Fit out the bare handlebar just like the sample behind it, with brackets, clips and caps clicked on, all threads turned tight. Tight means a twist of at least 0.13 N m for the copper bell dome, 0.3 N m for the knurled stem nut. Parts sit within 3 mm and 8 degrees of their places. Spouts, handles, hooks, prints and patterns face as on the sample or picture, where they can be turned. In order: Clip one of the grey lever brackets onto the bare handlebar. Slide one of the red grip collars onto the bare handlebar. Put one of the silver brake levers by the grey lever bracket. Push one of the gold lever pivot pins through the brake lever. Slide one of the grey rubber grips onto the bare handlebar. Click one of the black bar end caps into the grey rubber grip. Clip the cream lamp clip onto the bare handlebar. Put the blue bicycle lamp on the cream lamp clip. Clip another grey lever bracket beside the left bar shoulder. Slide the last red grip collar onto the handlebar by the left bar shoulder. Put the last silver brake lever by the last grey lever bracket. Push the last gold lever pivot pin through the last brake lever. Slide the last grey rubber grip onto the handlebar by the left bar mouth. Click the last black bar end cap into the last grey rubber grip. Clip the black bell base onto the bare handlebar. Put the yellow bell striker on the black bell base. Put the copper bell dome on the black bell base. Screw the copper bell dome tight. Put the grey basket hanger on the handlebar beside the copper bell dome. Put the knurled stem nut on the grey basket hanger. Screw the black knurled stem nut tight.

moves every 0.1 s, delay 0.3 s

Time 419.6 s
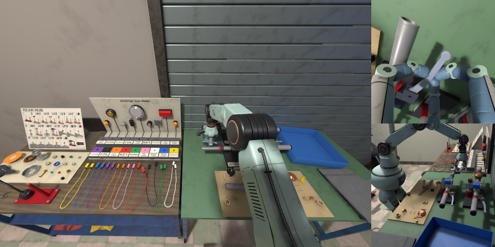C539 R538659395504600494505506600007t500486632i508506630m492506630e543562319

hold
hold
hold
R498499500
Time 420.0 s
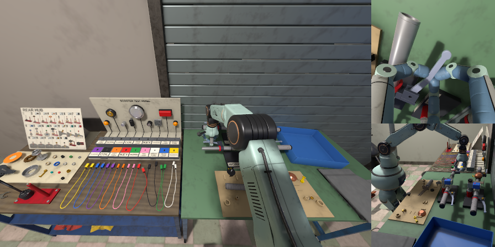C539 R539660395504600494505506600007t500486632i508506630m493506630e544563319

R496498501
R494498503497500501500
R494499503495500501500
R497500501502500499500
R500500499510500498500
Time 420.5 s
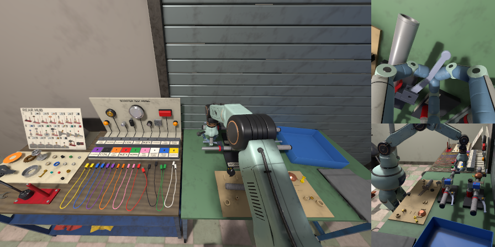C539 R539659395505600494505506600007t500486632i508506630m493506630e543563319

R502498497505500500500
R505499497496500501500
R506501500
R506502500499500500500
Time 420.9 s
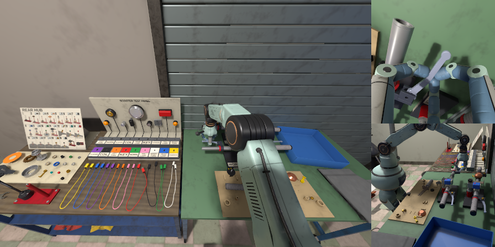C539 R537659396505600497505503600007t500486632i508506630m493506630e542561318

R504502499
hold
R502502500
R502501500
